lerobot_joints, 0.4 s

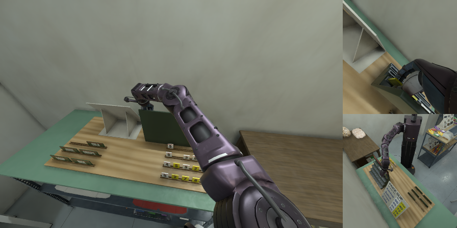R joints 97 23 -124 43 99 -66 62, 653 -250 221, -24 18 -95, 70 -65 -30, 15, tips 13 25 105, 20 53 105, 5 54 105, -8 34 50, -18 33 45. Torso joints 788. Base. Camera 122 -54 681, 63 -46 -63, -59 -81 0
{"j1.pos": 97.0, "j2.pos": 23.1, "j3.pos": -124.0, "j4.pos": 42.7, "j5.pos": 99.0, "j6.pos": -66.0, "j7.pos": 62.4, "grip.pos": 19, "thumb_x.pos": 12.8, "thumb_y.pos": 25.4, "thumb_z.pos": 104.6, "index_x.pos": 20.0, "index_y.pos": 52.9, "index_z.pos": 105.0, "middle_x.pos": 5.5, "middle_y.pos": 53.9, "middle_z.pos": 105.0, "ring_x.pos": -8.4, "ring_y.pos": 33.5, "ring_z.pos": 50.2, "little_x.pos": -17.8, "little_y.pos": 33.2, "little_z.pos": 45.3, "t1.pos": 788.0, "forward.pos": 0.0, "left.pos": 0.0, "turn_left.pos": 0.0}

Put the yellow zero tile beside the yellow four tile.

{"j1.pos": 100.6, "j2.pos": 24.6, "j3.pos": -123.8, "j4.pos": 46.4, "j5.pos": 97.9, "j6.pos": -67.7, "j7.pos": 61.7, "grip.pos": 21, "thumb_x.pos": 12.7, "thumb_y.pos": 23.9, "thumb_z.pos": 104.7, "index_x.pos": 20.1, "index_y.pos": 53.2, "index_z.pos": 105.2, "middle_x.pos": 5.4, "middle_y.pos": 54.4, "middle_z.pos": 105.0, "ring_x.pos": -8.4, "ring_y.pos": 33.7, "ring_z.pos": 53.4, "little_x.pos": -18.1, "little_y.pos": 33.7, "little_z.pos": 47.2, "t1.pos": 788.1, "forward.pos": -0.1, "left.pos": -0.2, "turn_left.pos": 0.0}
